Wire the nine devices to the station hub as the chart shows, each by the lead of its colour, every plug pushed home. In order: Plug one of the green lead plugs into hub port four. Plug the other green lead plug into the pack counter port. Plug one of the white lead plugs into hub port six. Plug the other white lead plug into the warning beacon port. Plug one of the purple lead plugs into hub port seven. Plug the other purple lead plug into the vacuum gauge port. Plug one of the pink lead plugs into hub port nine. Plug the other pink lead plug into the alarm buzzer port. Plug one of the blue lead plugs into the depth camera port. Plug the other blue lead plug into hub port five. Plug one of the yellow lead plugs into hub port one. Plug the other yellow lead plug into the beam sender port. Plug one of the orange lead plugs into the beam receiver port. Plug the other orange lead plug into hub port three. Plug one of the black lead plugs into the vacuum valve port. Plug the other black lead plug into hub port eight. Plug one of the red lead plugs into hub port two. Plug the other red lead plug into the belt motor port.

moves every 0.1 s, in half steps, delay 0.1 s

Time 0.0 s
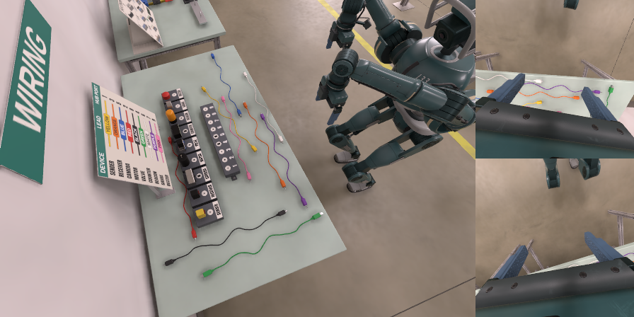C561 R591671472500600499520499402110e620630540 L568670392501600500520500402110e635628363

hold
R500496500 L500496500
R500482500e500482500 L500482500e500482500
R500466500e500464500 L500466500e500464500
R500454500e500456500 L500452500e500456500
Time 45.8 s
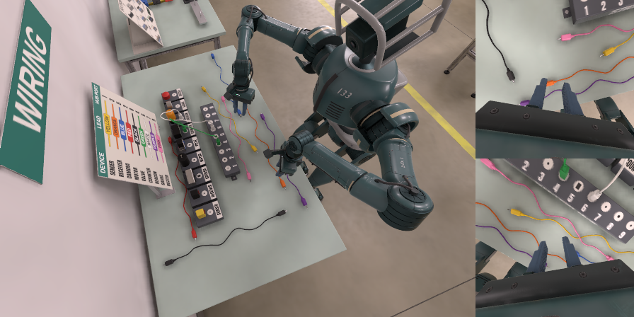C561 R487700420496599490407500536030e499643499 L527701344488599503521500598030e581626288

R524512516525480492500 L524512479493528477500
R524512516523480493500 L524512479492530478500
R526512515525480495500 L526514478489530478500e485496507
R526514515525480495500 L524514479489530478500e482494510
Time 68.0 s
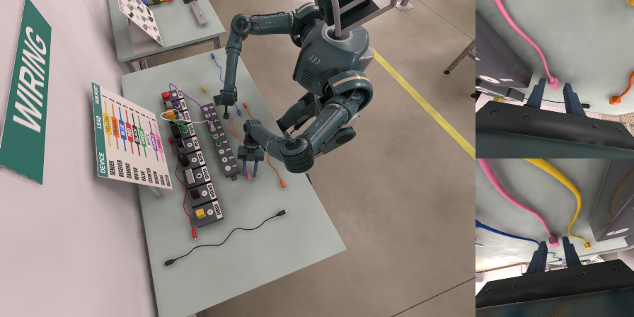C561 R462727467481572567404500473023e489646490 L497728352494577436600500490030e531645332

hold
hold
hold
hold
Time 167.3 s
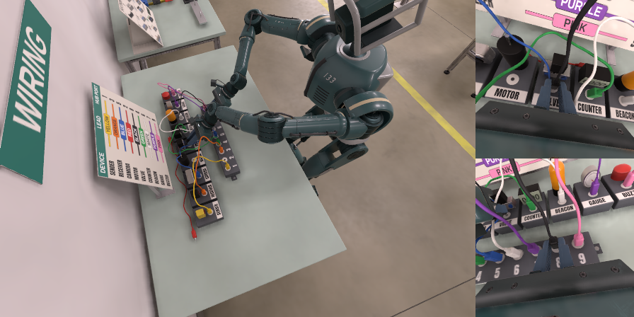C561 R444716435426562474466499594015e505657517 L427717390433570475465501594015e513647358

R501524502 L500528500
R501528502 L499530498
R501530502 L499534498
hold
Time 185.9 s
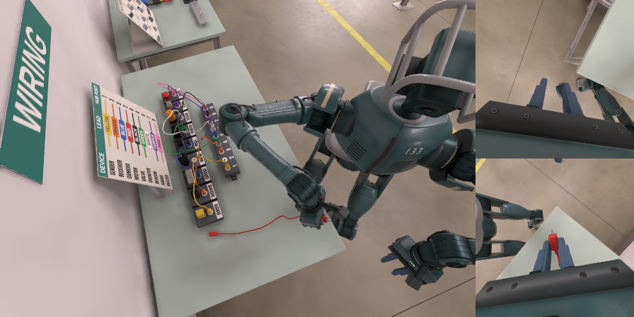C561 R551682294539591490476500403015e484638357 L602695261485598490447500585030e683625260

R531590521502470521500e517510452
R531592521500468521500
R528590521500470521500
R528590521500470521500
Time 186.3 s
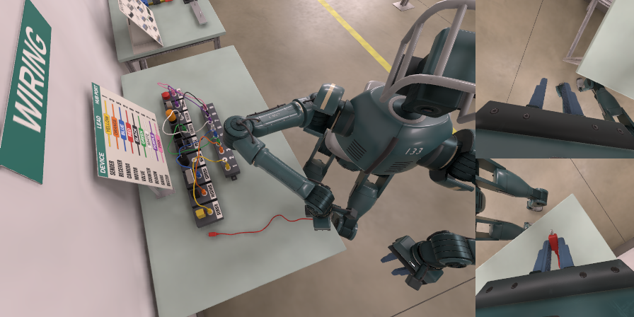C561 R558703299525597500499500400015e488641345 L602695261486598490447500585030e683625260

R527584519498474520500
R524574516497478515500
R519560513496484511500
R512548508498490507500
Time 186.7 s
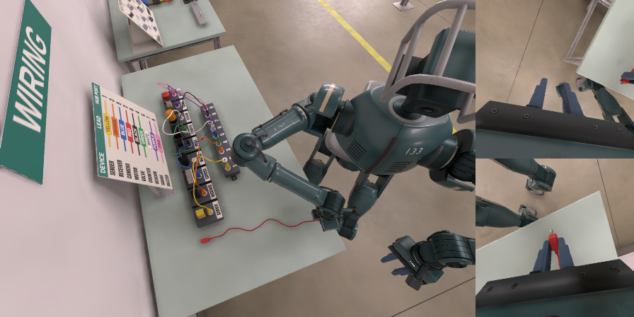C561 R563720303511599502518500402015e494647335 L602695261485598490447500585030e683625260

R507532505
R504520502e505506493
R502510499e506500495
hold
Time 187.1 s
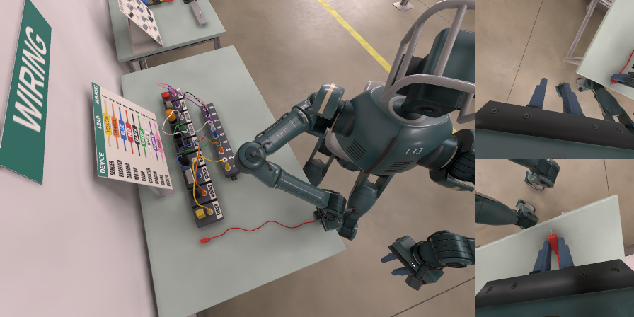C561 R565727303509600502521500402015e496649333 L602695261485598490447500585030e683625260

hold
hold
R498500501500500500515
hold
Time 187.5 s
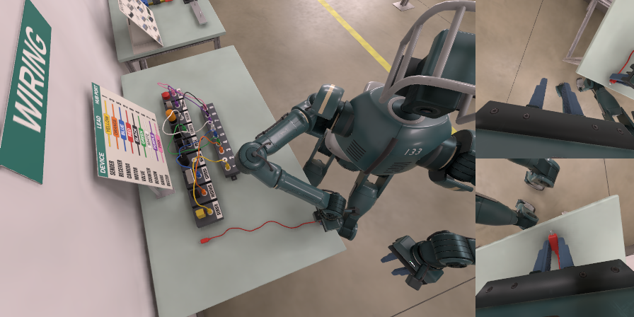C561 R565727303509600502521500402015e496649333 L602695261485598490447500585030e683625260

hold
hold
hold
hold
R499478498
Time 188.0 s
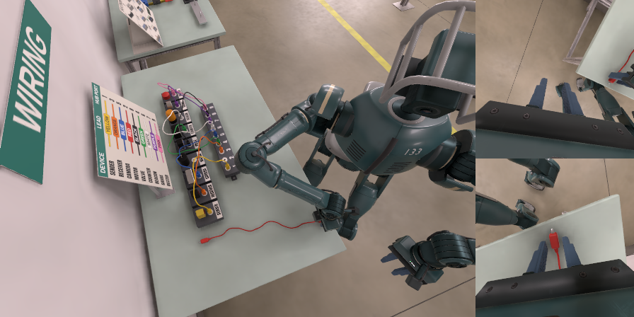C561 R565727303509600502521500402030e496649333 L602695261485598490447500585030e683626260

R493458498500498503500 L497500503502500499500
R476450497498498507500 L492504509503502495500
R454454492498500510500 L486508517505504490500
R427470488496500514500 L475512526507506486500
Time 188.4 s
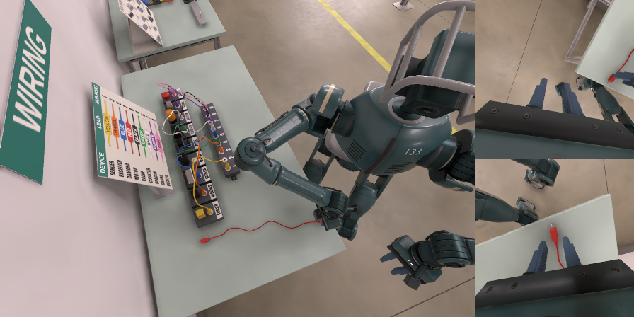C561 R561718303506600501522500402030e494643337 L601696263488599492448500585030e679625259

R409486485497498518500 L469516534510508484500
R399496483497496521500e478480539 L467518536511510483500e419488488
R395498481495498522500 L467518536512510480500e416492490
R395498484494498524500 L466518537512508480500
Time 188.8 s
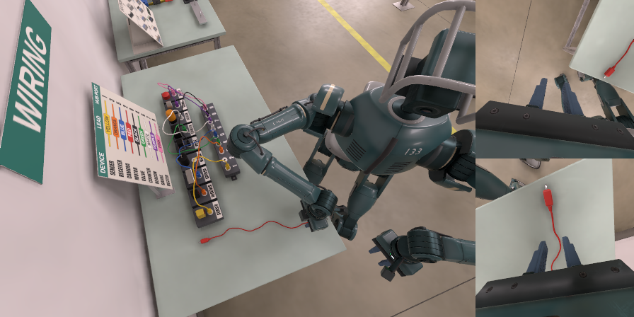C561 R541715299492600498523500403030e489639346 L594699270501600500453500588030e662623257

R396498483494498524500 L464518538510508481500
R396496483495498522500 L464518538509510479500
R396498483494498521500 L467518538509510479500
R394498483492498522500 L465518540509508479500
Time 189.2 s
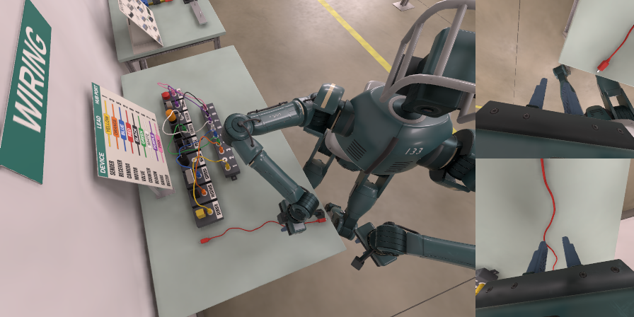C561 R518715296476597494524500403030e485638354 L587703278517598507460501591030e643625257

R395498481494496524500 L465518540509508479500
R396498483494496524500e492496525 L467518538509510479500
R396498483492498522500e492498525 L467518538509510479500
R396496483492498522500e494502521 L467518538508508478500
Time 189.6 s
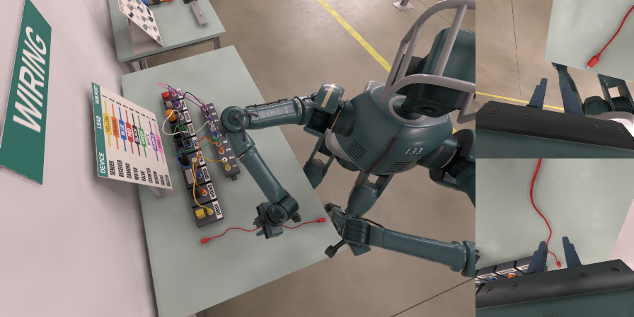C561 R495714293460591489526500404030e483638360 L579707286533594512466500594030e626630260

R396498483494498524500e494504518 L466518537506508479500
R396498483492498522500e494506515 L466518537506510479500
R396498483494498521500e493518514 L467518538508510478500
R398498482494498521500e492528515 L467518538506508479500
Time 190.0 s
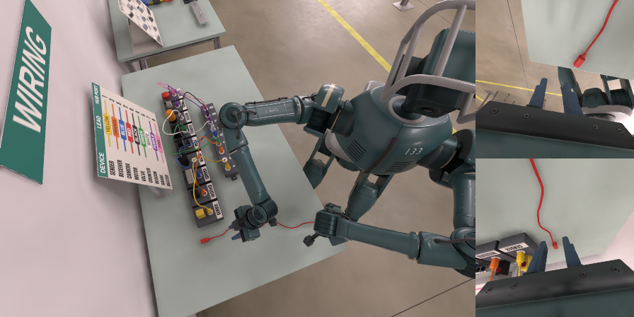C561 R472714289446583484528500404030e481640364 L572710295549586513473501596030e609638268

R405498484494498521500 L469518534504508481500
R420498486494498518500 L475514529504508483500
R441500489495498512500 L482510523502506487500
R469500495495498507500 L489506512
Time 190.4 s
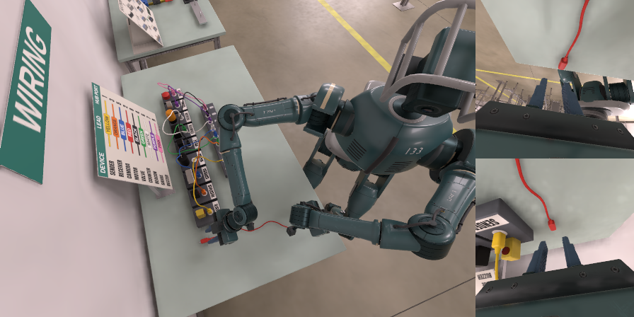C561 R453713286435574481529500404030e480644365 L565714302562578513479500598030e598645277

R490498498
R502498499 L500500500500500500500
hold
hold
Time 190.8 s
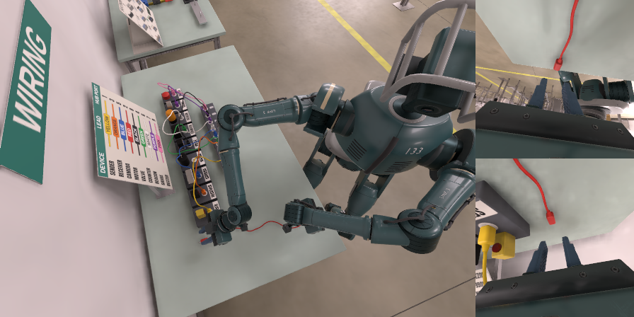C561 R450713286434572479530499404030e480644366 L564714303563577513479501598030e597645278

hold
R499514498 L506514500500502500500
R499530498 L510530502500504500500
R497542500 L511542504500504500500
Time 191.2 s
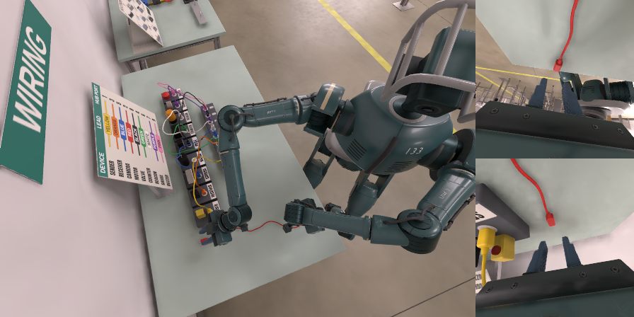C561 R450717285434572479530499404030e480646365 L566719303563576512481501598030e597647278

R497546500 L511544507500504500500
R497540500 L508538504500504500500
R497532500501500502500 L504532502
R500524500 L500524500
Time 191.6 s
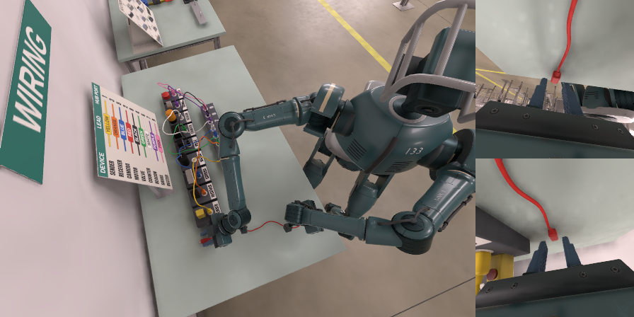C561 R449725286434572480529500404030e481649362 L567726304564576511483500599030e597652279

R502516499 L500516500
R500508500 L500508500
hold
hold
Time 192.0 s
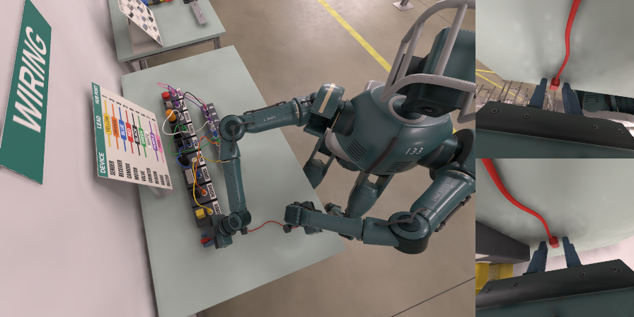C561 R449727285433572480529500404030e481651361 L567728304564576511483501599030e597653279

R500500500500500500470 L500500500500500500470
hold
hold
hold
hold
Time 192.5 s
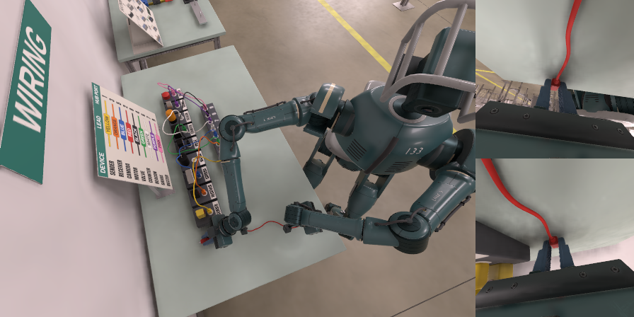C561 R449727285433572480529500404015e481651361 L567728304564576511483501599015e597653279

hold
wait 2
R503480500500502497500 L502480499501500502500
R506460500502506496500 L502460496501498504500
R513454497502514493500 L501456489498496510500
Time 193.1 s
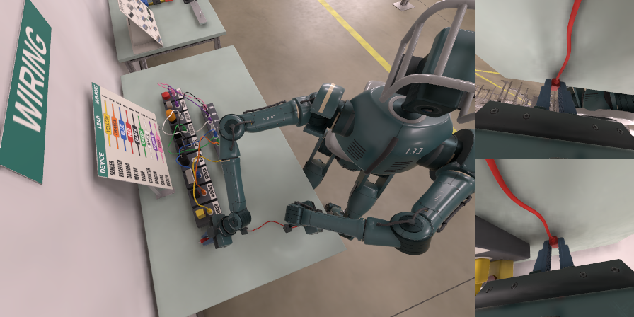C561 R450722285434573482526500404015e481649362 L567723303561578511482500598015e598650277

R522460495502520487500 L500462484498492513500
R529472494504526483500 L500472479497490515500
R533480493504530481500e513486466 L501482476496488519500
R535484492503532479500e514488464 L501486473494488521500
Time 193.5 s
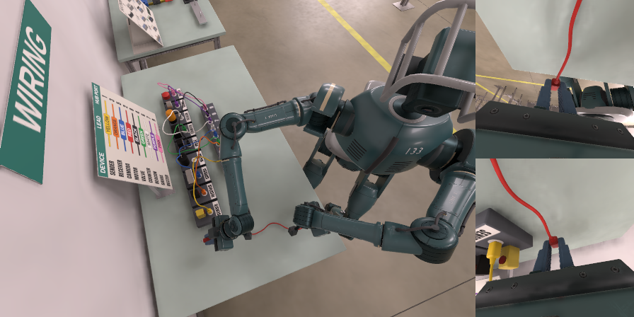C561 R457716284443582496506500400015e483645357 L568717298550586513475500597015e605642271

R533484493500532479500e513492468 L501486473496488519500
R535486494500532479500 L501486476496488519500
R536486493498532479500 L502486475493488519500
R536486493496532480500 L502488475493488519500
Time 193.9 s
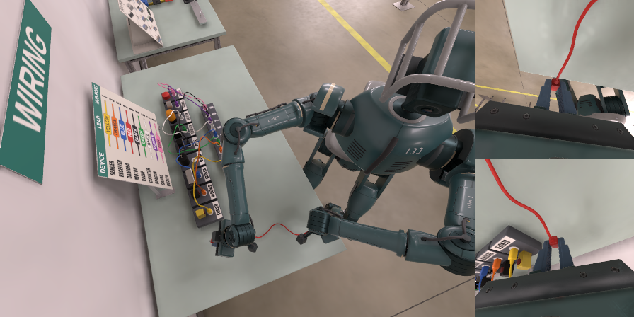C561 R464713283456589507485500401015e485644351 L568715293537592513467500594015e614637265

R533486493496532480500 L499486474493488519500e541468484
R533486493495532478500 L499486474491488521500
R535486494493532480500 L502486475491488521500
R535486494492532481500 L502488475493488519500
